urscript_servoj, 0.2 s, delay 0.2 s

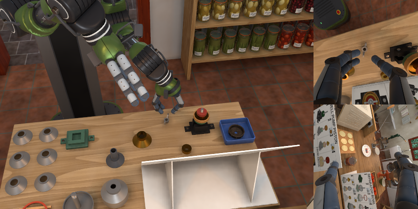R joints -26 65 61 18 -107 28, 792 159 484, 75 34 -57, 65 -21 73, 126, tips 0 -75 146, 12 74 147, -12 74 147. L joints 6 2 104 -32 -81 -128, 510 322 74, 0 1 -100, 51 86 0, 26, tips 0 22 146, 12 -21 147, -12 -21 147. Torso joints 719. Camera 1242 58 968, -64 19 -74, 30 95 -1
servoj([-0.4544, 1.1424, 1.0720, 0.3083, -1.8667, 0.4973]) # right
rq_move(0) # right
set_thumb([0.000, -0.075, 0.146]) # right
set_index([0.012, 0.074, 0.147]) # right
set_middle([-0.012, 0.074, 0.147]) # right
servoj([0.0972, 0.0433, 1.8144, -0.5600, -1.4212, -2.2393]) # left
rq_move(202) # left
set_thumb([0.000, 0.022, 0.146]) # left
set_index([0.012, -0.021, 0.147]) # left
set_middle([-0.012, -0.021, 0.147]) # left
set_torso([0.719])

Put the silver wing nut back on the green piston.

servoj([-0.4541, 1.1420, 1.0734, 0.3088, -1.8672, 0.4975]) # right
servoj([0.0963, 0.0359, 1.7925, -0.5599, -1.3966, -2.2222]) # left
